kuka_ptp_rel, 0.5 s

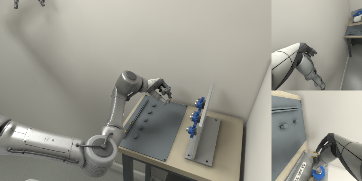R joints 56 39 -56 92 7 -70 7, 821 -227 120, 52 -66 -54, 78 62 0, 10, tips 17 32 123, 19 69 124, 7 48 68, -11 47 60. L joints 34 99 28 127 110 -106 52, 396 405 451, 0 0 -100, -100 0 0, 104, tips 9 10 133, 25 -112 135, 6 -113 135, -11 -113 131. Torso joints 679. Base. Camera 280 -862 758, 40 71 -58, 87 -49 0

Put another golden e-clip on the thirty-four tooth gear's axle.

R: PTP_REL {A1 1.35, A2 2.60, A3 1.51, A4 -3.19, A5 3.33, A6 4.64, A7 -3.24}
R: GRIP(0.0)
L: PTP_REL {A1 -0.01, A2 -0.04, A3 0.05, A4 0.00, A5 -0.01, A6 -0.05, A7 0.00}
